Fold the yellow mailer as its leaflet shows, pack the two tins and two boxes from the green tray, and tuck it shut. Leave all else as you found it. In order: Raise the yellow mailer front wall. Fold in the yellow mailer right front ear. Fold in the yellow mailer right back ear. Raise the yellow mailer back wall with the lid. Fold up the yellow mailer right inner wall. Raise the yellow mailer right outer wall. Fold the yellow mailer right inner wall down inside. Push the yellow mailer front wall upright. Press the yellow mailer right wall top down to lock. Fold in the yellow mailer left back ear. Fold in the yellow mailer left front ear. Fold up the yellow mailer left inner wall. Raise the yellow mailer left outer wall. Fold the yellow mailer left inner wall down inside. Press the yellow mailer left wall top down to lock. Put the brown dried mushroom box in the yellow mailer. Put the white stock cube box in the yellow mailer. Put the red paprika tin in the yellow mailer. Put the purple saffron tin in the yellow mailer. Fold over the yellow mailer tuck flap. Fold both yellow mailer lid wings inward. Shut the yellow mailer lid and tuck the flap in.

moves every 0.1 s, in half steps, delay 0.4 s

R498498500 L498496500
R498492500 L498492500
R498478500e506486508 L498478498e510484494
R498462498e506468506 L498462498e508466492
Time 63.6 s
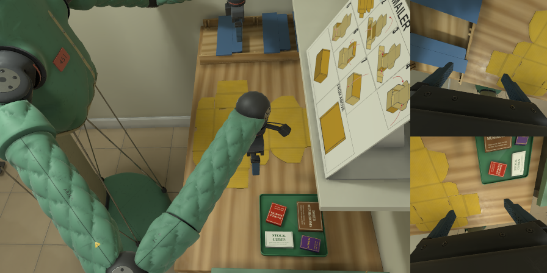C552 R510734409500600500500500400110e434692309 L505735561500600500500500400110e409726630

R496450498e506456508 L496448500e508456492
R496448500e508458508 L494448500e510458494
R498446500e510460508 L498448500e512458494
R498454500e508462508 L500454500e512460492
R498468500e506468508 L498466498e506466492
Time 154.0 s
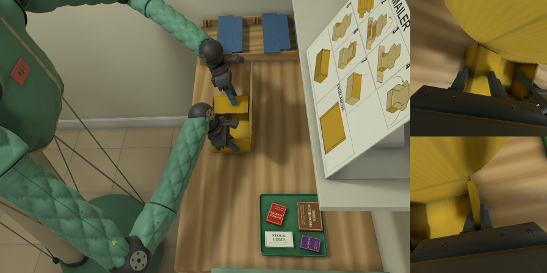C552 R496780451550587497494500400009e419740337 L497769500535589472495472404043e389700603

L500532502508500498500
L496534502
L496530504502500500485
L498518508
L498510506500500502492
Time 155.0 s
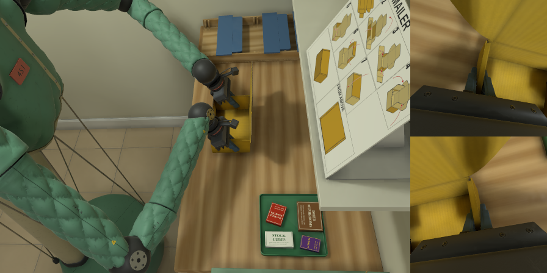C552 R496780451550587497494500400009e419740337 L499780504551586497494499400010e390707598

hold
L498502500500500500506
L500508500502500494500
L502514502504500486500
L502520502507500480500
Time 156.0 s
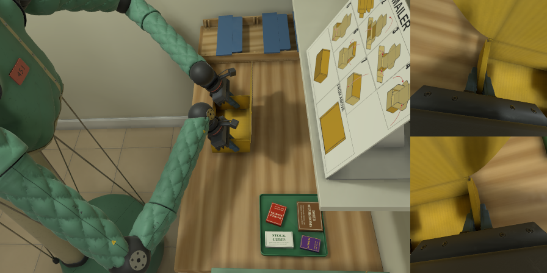C552 R496780451550587497494500400009e419740338 L500781504557582497494501400009e387709598

hold
hold
hold
L498534506511496480513
L500534508517496479523
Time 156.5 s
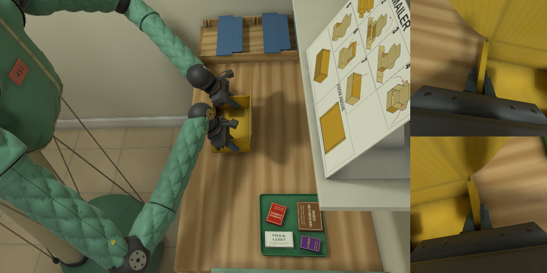C552 R496780451550587497494500400009e419740338 L500781504562578499492506400011e387709598

L498536510519496479500
L498538508519496479500
L498538506
L498538502505498482500
L498536502
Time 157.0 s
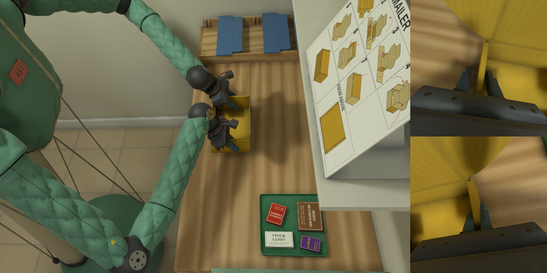C552 R496780451550587497494500400009e419740338 L500781505563578504492511401034e388710598

hold
hold
R498498498500498500515 L498518498495496480500
R498494498 L498502496489496480496
R494478498500498504500 L498486494487498482500e478506507
R490454498500500508504 L496474494488498484500e484496508
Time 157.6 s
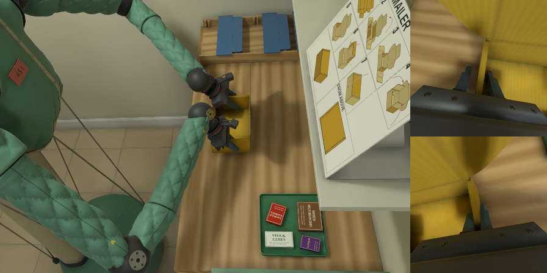C552 R496780451550587497494500400009e419740338 L500781506563577509492519402034e389710596

R484426498502500514500 L494466494490498494500e494492506
R480412493503500518518 L488464496494500510500e512482506
R487428464501500522500 L488456496497500520500e526470507
R500456434501500526521 L486452494495500528497
R510484414501502528500 L486446496495498532500
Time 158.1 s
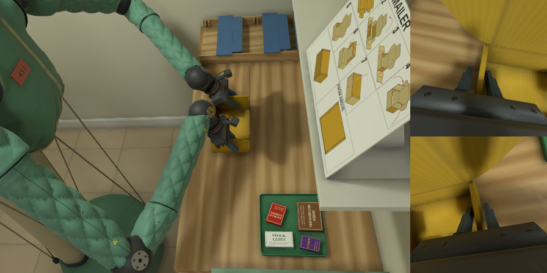C552 R496776451547588497495500400025e420739337 L501778505567574504494510401030e386710599

R513504402501502528522e494478446 L482444503495500534500
R513510402503500526500 L479448525497508528500
R513508402503500526520 L477452551497514524500
R513508408501500524500 L480462571498520516500
R523510405501502522505 L482468583500524510500
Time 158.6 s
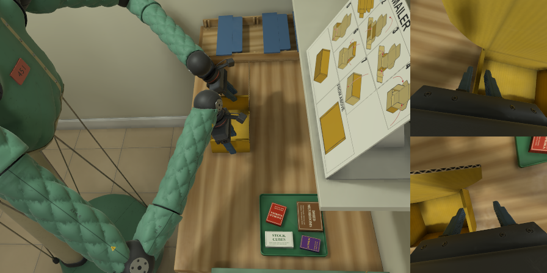C552 R494761439527596498494500400064e423734330 L497767505551586500494503400027e390702602

R546508419500502516500 L484476576500522506500
R568508434500500510500 L488482560500516504500
R582508446500500504500 L491488542500512504500
R587508450 L495492524500508502500e498482508
R587506452 L496494510
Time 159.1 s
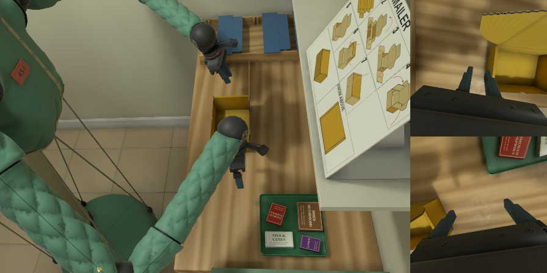C552 R499764413504600500494501400110e419728315 L492755519534594493480500402027e385688612

R587504454500502498500e543472521
R587504456
R587504454
R585506454
R585506454
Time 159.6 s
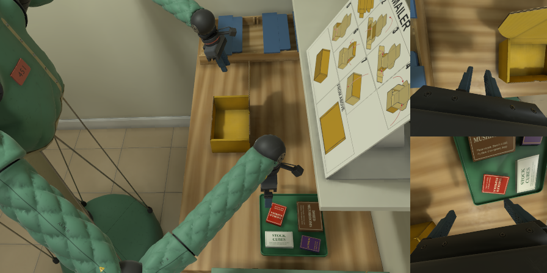C552 R521767398499600501493500400110e426722315 L491753530531594489470499405027e379680618

R569514462
R549522475500502498500
R526524485
R506520494
R496512498
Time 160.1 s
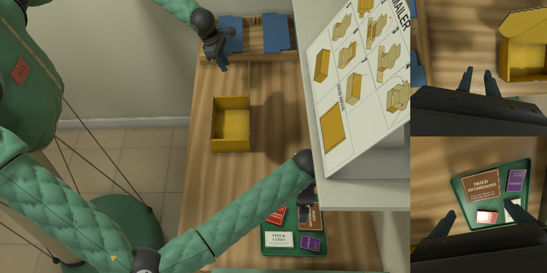C552 R546769386499600501493501400110e436715321 L490753530531594489470499405027e379680618

hold
hold
hold
hold
hold
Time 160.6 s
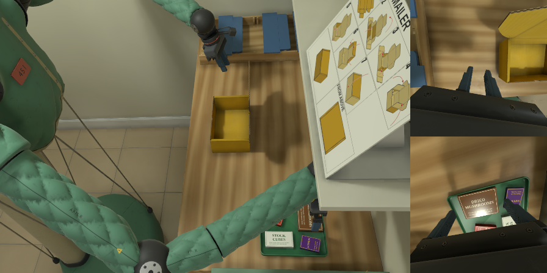C552 R553774382500600501492501400110e439715324 L490753530531594489470499405027e379680618

R498498500
hold
R498498498
hold
hold
hold
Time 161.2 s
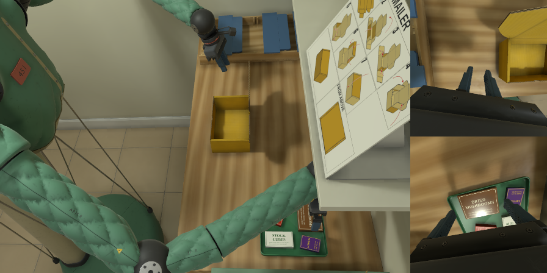C552 R553775382500600500492500400110e439715324 L490753530531594489470499405027e379680618

R498506498
R498514498
R496524498
R496530496498500500500
R496530496
R498524496
R498516496
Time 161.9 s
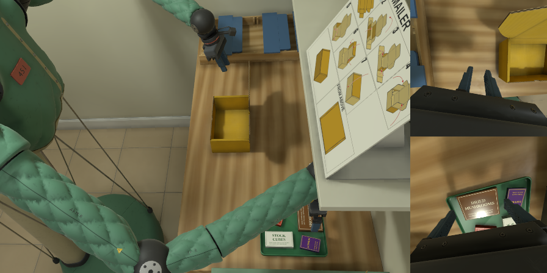C552 R552776382500600500492500400110e439715325 L490753530531594489470499405027e379680618

R496508498
hold
R498500498
R500498498500500500493
hold
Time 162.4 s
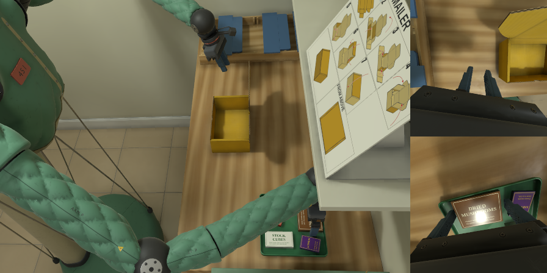C552 R552784382500600499492499400110e438717327 L490753530531594489470499405027e379680618

hold
R498498498502500500493
hold
R496498498500500500493
hold
